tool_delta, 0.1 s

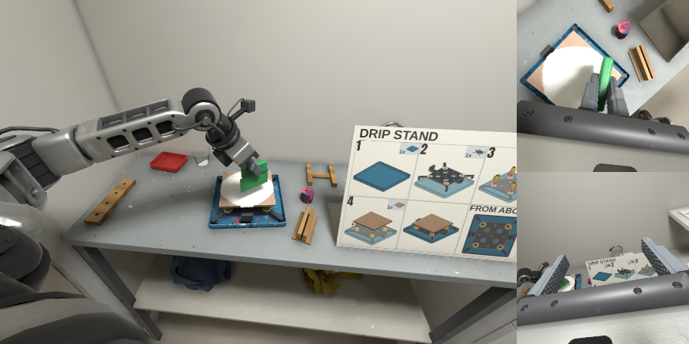R 344 -84 115, 6 19 98, 100 0 -6, 110. L -11 337 450, 44 85 28, 54 0 -84, 13. Base. Head 33 38. Camera 501, 0 61 79, 100 0 0

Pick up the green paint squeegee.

R500500500500500500500 L484476492492500513487 B500500500 E499499
